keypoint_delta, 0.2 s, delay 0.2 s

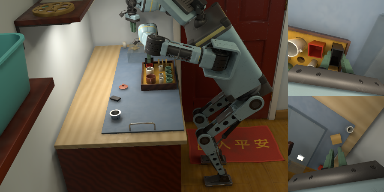R -132 775 2232, 0 100 0, -66 0 75, 13. L -27 851 1862, 0 100 1, 3 -1 100, 31. Base. Camera 931, -4 52 86, 100 7 0

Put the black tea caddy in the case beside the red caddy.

R499501500500499501500499501 L500518500502501468503501529 B500500500
